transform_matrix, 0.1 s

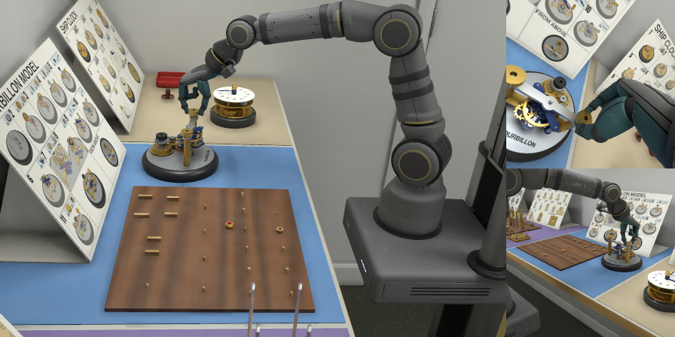R 534 -182 965, 0 0 -100, 95 -31 0, 11, tips 11 22 104, 13 53 106, 5 38 52. Base. Camera 509 1034 1477, -9 -88 -47, -100 6 6
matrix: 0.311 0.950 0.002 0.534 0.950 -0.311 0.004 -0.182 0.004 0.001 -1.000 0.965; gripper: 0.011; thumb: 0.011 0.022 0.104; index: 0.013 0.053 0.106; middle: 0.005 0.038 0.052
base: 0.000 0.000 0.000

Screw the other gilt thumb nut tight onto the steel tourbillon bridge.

matrix: 0.316 0.949 0.001 0.533 0.949 -0.316 0.002 -0.181 0.002 0.000 -1.000 0.965; gripper: 0.000; thumb: 0.014 0.035 0.101; index: 0.015 0.039 0.101; middle: 0.005 0.038 0.053
base: 0.000 0.000 0.001
